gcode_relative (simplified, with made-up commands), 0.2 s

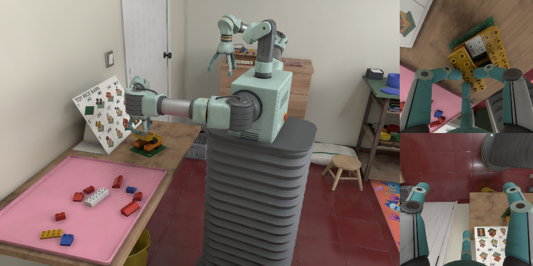R 327 -428 331, 0 0 -100, 35 94 0, 142, tips 0 -82 147, 71 41 147, -71 41 147. L 558 31 94, 0 0 -100, -16 -99 0, 22, tips 0 23 133, 15 -9 133, -15 -9 133. Base. Camera -251 1230 777, 36 -83 -42, -91 -41 3

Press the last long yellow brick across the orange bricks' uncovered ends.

T2 G91 G1 X-0.3 Y-0.2 Z-0.7 A0.0 B0.0 C0.0 S7.4
